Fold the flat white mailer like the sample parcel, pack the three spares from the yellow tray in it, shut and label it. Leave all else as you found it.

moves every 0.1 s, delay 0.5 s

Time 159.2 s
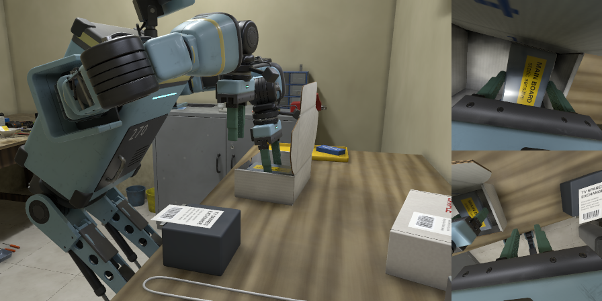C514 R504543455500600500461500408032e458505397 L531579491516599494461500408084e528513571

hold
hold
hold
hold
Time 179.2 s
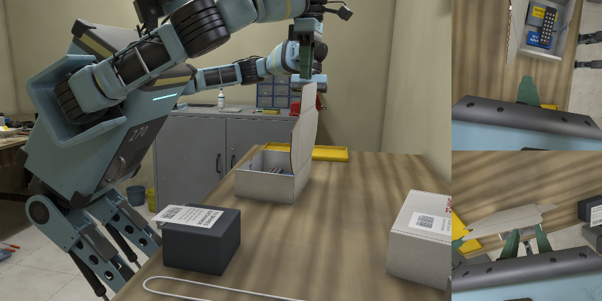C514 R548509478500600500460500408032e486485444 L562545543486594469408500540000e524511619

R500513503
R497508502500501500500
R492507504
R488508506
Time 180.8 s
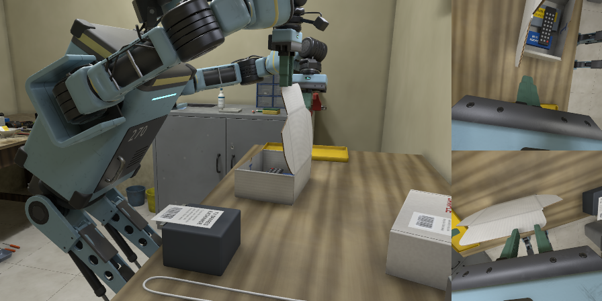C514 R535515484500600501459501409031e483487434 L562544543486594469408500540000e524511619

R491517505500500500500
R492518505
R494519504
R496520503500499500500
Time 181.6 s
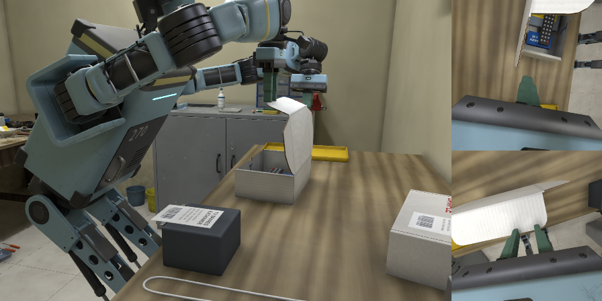C514 R526526488499600500460500409031e483491429 L562545543486594469408500540000e524511619

R506514498
hold
R500502500
hold
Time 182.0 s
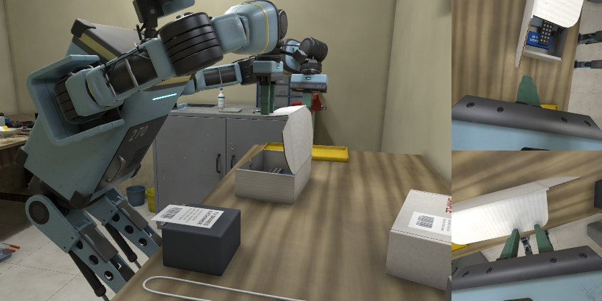C514 R526535489500600500460500408031e484495427 L562545543486594469408500540000e524511619

R498499500500502500487
R488487498502509501500
R478476495503517502479
R476478488505523502500
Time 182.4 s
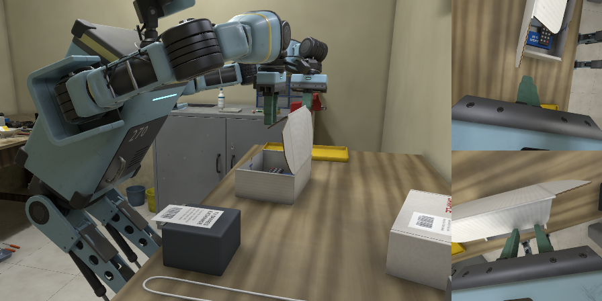C514 R527539488500600500460500408031e484496427 L562544543486594469408500540000e524511619

R480487482506527502494
R487496476507529503500
R493502471507529503500e475504469
R496507468507529503500e474506470
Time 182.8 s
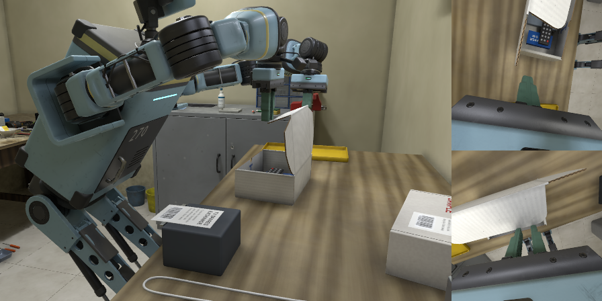C514 R523534487499600503449502414006e481494424 L562545543486594469408500540000e524511619

R499509465506529502500
R500511464506529502500
R501512465506529503500
R502512468506529503500
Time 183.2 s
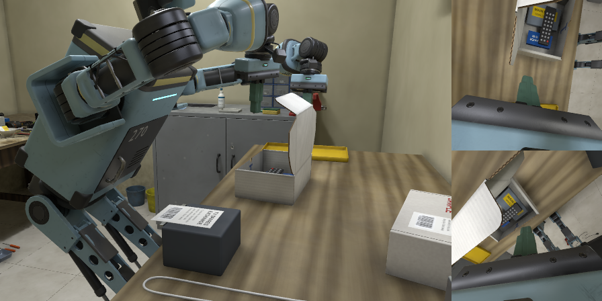C514 R516531478498599514418506443000e471494412 L562545543486594469408500540000e524511619

R505512471506529502500
R511513478506529502500e483508488
R516513485506528502500e491504494
R516510492505521502500
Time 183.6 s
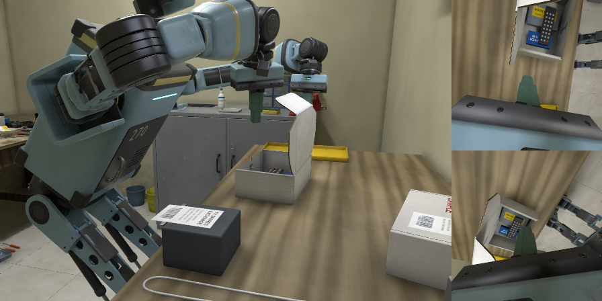C514 R516535463502597523401506484000e460499400 L562545543486594469408500540000e523511619

R511507496503514501500
R505505498501507500500
R502501500
R500500500500500500500
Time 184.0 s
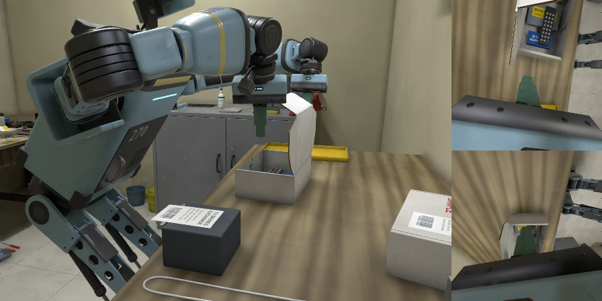C514 R520541453510595530404502528000e452503394 L562545543486594469408500540000e523511619

hold
R500500500
hold
hold
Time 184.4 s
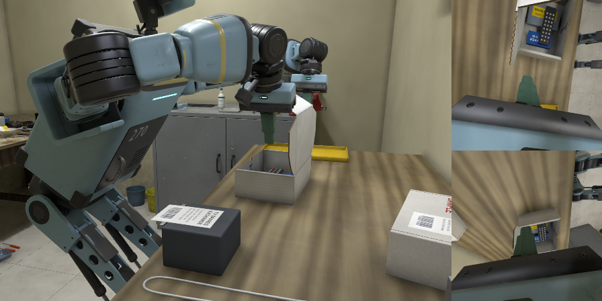C514 R523543451514594532408500540000e452504394 L562545543486594469408500540000e524511619

R519501494 L518501491
R535503490 L532501482499499500500e511496468
R529504495500499500500 L523502481
R513502505 L506501487
R503499509 L496500492
R501499508 L495499494
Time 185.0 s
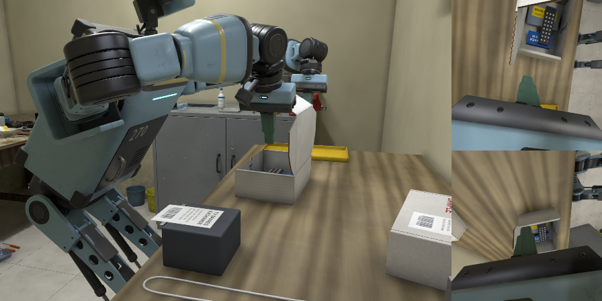C514 R526542451514594531408500540000e454504395 L565544541486594469408500540000e525511616

R500500505 L496500496
R498500506 L494500496
R495499508 L491500497
R493499509 L489500497
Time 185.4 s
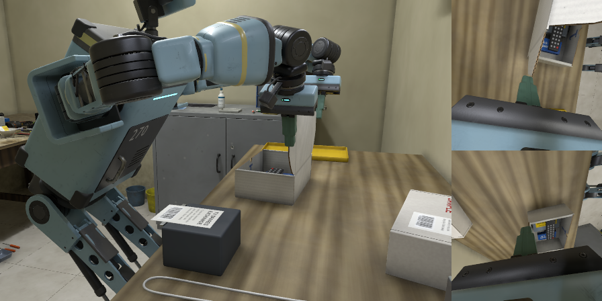C514 R534543451513594531408500539000e460504399 L570545535486594468408500539000e527510608

R493500509 L489500497
R493501510 L488501497
R491501511 L486501498
R489501513 L483501498
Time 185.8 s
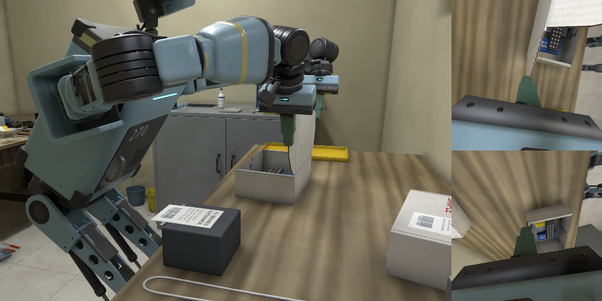C514 R533544451513594530408500540000e460504399 L569545536487594469408500539000e526510610

R488501515 L480501498
R488502518e498496500 L479502496e497499511
R490501521 L478502492
R493501524 L478501489
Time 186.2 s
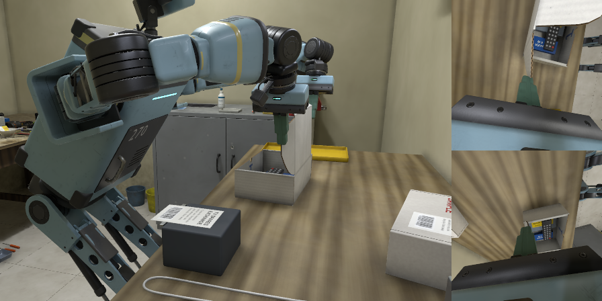C514 R529544454513594531408500540000e458504398 L564545536487594469408500539000e525511613

R498499526 L480500483
R502499528 L483499479
R507499527 L487499476
R510499521 L493499478
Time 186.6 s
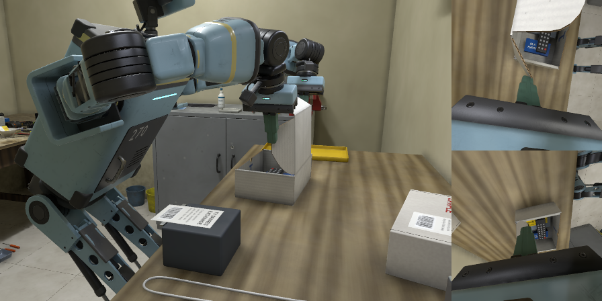C514 R524544461513594531408500539000e458503398 L556546535487594469408500539000e524511617

R503499496 L505499501e500498497
R495499470500500499515e480503484 L517499525500501500515e496499515
R495499459500499499500e476504481 L526498532500501500500e494500514
R502498462500497500536 L528498524500503500539
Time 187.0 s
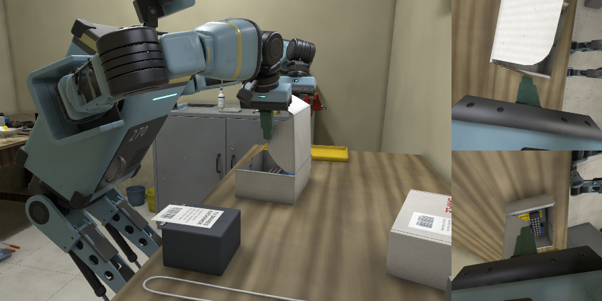C514 R525544473513594531408500539000e464501402 L548546527487594468408500539000e525510614

R511499473500494501500 L526498511500506500500
R516499484500491501533 L522499499500509500536
R518497492500490501500 L519497493500510500500
R516497494500491500500 L516497492500509500500
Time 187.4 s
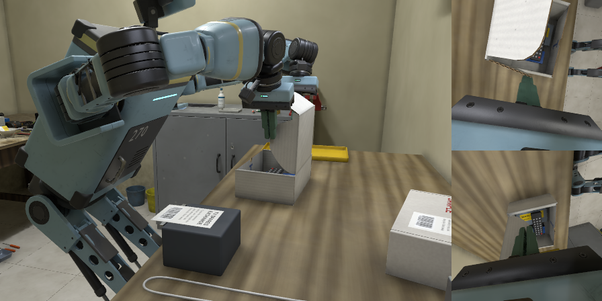C514 R525543464514594531408501539015e460502399 L554545533486594469408500540011e525510616

R510498496500494500500 L510498495500505499500
L503499498500502499500
L500499500
R500500501
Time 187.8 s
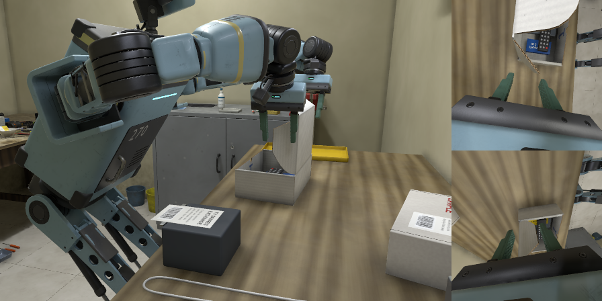C514 R531542456509594533404500528062e461504400 L564544534482594470414500551062e527510609

hold
hold
hold
R504500509 L496500491
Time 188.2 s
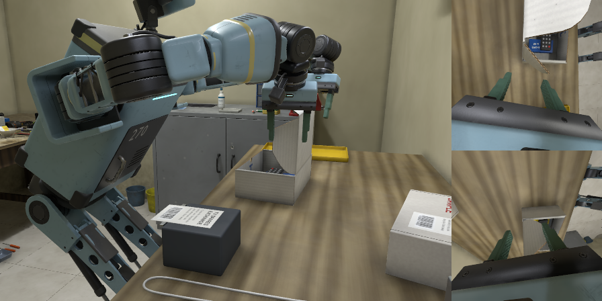C514 R533542455507594533403500522062e463504401 L567543533481594471417500555062e527510605

R507501518500501499500 L492501483
R506501524 L488501479501500500500
R504500525 L485500480e501497493
R503500525 L484500480e499496493
R501501523e509495510 L485501483
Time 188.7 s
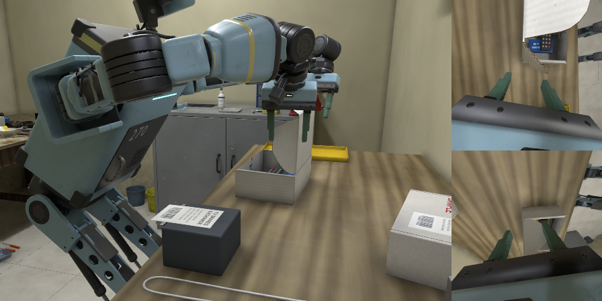C514 R534542456508594533403500523062e464504402 L566543531481594471417500555062e528510605

R496502517 L485502492
R490501510499500498495 L485502500499499498495
R486505506497500493500 L486506505497499493500
R486509505496500488492 L486510507495500489495
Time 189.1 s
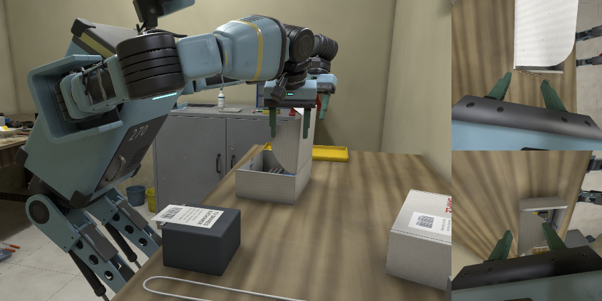C514 R536542466508594533403500523062e470503406 L560543523482594472417500555062e528509601

R486513505494500485500 L486514508494500486500
R485515505493500484495 L486517507493500484495
R485517505494500484500 L487518507493500484500
R486518505495499486494e490500493 L487519507494500486494e489508528
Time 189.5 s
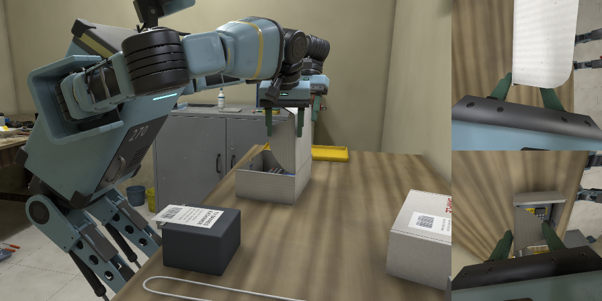C514 R533543472512594531403505523057e469501406 L554545522486594470416505555057e527510606

R485519506497499492500 L486520507497500492500e491506521
R484520506499500497500 L484520508
R485522505 L485522507
R487521505 L488522506
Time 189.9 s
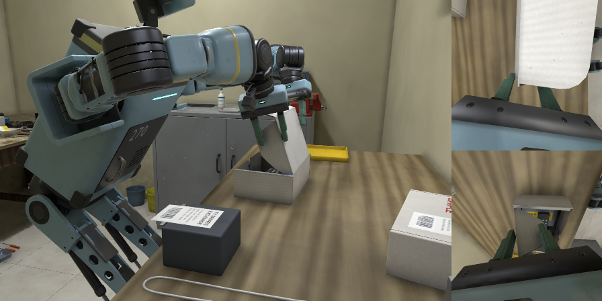C514 R527550474534591522407530522048e462502401 L548551525508591460420530553048e523514620

R492513503 L493514503
R497505501 L497505501
hold
hold
